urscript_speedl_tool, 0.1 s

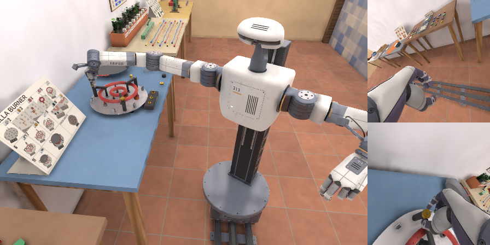R -557 706 1255, 1 100 0, -63 1 78, 16, tips 15 25 124, 15 69 126, 6 43 72, -10 40 64, -22 40 57. L 431 596 412, -1 100 1, 83 0 55, 25, tips 15 -27 124, 24 -67 126, 7 -67 126, -10 -40 66, -21 -40 60. Base. Camera 819, 0 63 78, 100 1 0

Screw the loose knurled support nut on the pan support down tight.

speedl(in_tool([-0.001, 0.000, -0.055, 0.00, 0.00, 0.00]), a=5) # right
rq_move(191) # right
set_thumb([-0.001, -0.029, 0.000]) # right
set_index([0.001, 0.025, 0.000]) # right
set_middle([0.000, -0.002, 0.016]) # right
set_ring([0.000, 0.000, 0.000]) # right
set_little([0.000, 0.000, 0.000]) # right
speedl(in_tool([0.000, 0.000, 0.000, 0.00, 0.00, 0.00]), a=5) # left
rq_move(189) # left
set_thumb([0.000, 0.000, 0.000]) # left
set_index([0.000, 0.000, 0.000]) # left
set_middle([0.000, 0.000, 0.000]) # left
set_ring([0.000, 0.000, 0.000]) # left
set_little([0.000, 0.000, 0.000]) # left
set_base([0.000, 0.000, 0.00])
